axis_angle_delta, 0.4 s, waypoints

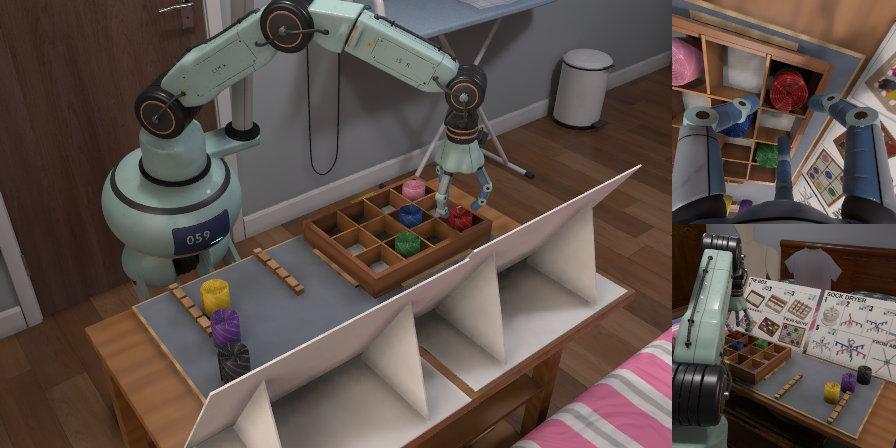R 483 370 107, 1 0 -100, 97 -25 1, 63, tips 0 -40 146, 34 20 146, -34 20 146. Base. Camera 1299 -524 869, -67 48 -56, 59 80 -1

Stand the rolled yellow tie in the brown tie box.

position: -3.2 -16.3 1.2; rotation: -0.10 0.02 0.99 2.3; gripper: 6.4; thumb: 0.0 -0.1 0.0; index: 0.1 0.0 0.0; middle: -0.1 0.0 0.0
